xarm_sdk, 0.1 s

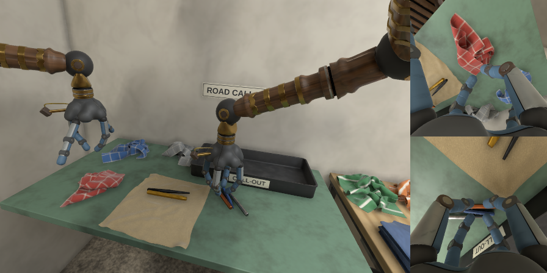R 583 -113 47, 0 0 -100, 99 -14 0, 34, tips 0 -27 179, 27 0 179, 0 27 179, -27 0 179. L 509 360 158, 0 -1 -100, -18 98 0, 18, tips 0 19 179, 146 0 158, 0 -19 179, -143 0 160. Base. Camera -42 -196 485, 90 22 -36, 26 -96 6
right.set_servo_cartesian([583.1, -113.1, 47.1, 179.9, -0.2, 81.7])
right.set_gripper_position(149)
right.move_thumb(0.0, -27.0, 178.9)
right.move_index(26.9, 0.0, 178.8)
right.move_middle(0.0, 26.9, 179.0)
right.move_ring(-26.5, 0.2, 178.8)
left.set_servo_cartesian([508.6, 359.7, 158.0, -179.7, -0.3, -169.7])
left.set_gripper_position(77)
left.move_thumb(0.0, 18.7, 178.9)
left.move_index(145.8, -0.1, 157.6)
left.move_middle(-0.1, -18.5, 178.5)
left.move_ring(-143.3, 0.1, 160.0)
base.move(0.0, 0.0, 0.0)

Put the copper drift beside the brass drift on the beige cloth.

right.set_servo_cartesian([582.2, -112.8, 37.5, 179.8, -0.4, 81.5])
right.move_index(27.7, 0.0, 178.8)
right.move_middle(0.0, 27.0, 178.9)
right.move_ring(-26.6, 0.2, 178.7)
left.set_servo_cartesian([508.6, 359.6, 158.0, -179.8, -0.3, -169.7])
left.set_gripper_position(78)
left.move_thumb(0.0, 17.8, 178.0)
left.move_index(145.5, -0.2, 157.8)
left.move_middle(0.0, -18.9, 178.7)
left.move_ring(-146.5, 0.1, 156.9)
base.move(0.0, 0.1, 0.0)
